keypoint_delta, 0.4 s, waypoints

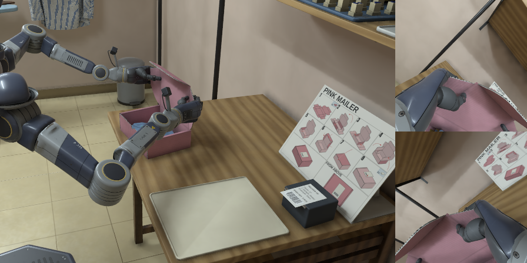R -1 615 1349, -10 7 99, 99 -1 10, 0, tips 16 43 121, 20 56 124, 4 58 123, -13 60 122, -27 65 109. L -117 618 1535, 83 7 -55, -55 0 -83, 0, tips 16 -42 121, 21 -56 123, 4 -59 123, -12 -59 122, -28 -71 109. Base. Camera 1596, 3 49 87, 100 -5 0

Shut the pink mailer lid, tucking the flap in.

R475502503550498503550498495t501510496i500494498m500497499r501495498l500498500 L488501481531500549519500545t502484494i500510497m500504499r500504499l500502500 B500500500
